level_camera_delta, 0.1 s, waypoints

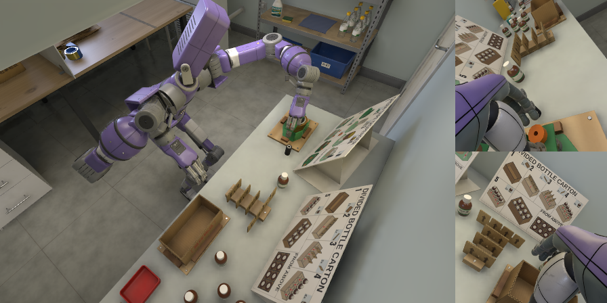R -149 697 442, 0 100 0, 80 0 -60, 96, tips 15 -12 123, 21 106 124, 4 106 125, -13 107 122. L 263 831 760, 0 100 1, 32 -1 95, 32, tips 15 -23 124, 24 -70 125, 6 -71 125, -10 -41 66. Base. Camera 935, -3 81 59, 100 3 0

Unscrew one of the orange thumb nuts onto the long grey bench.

R500500500t500500500 L500504500500608501499t499500500m500500500r500500499 B500500500
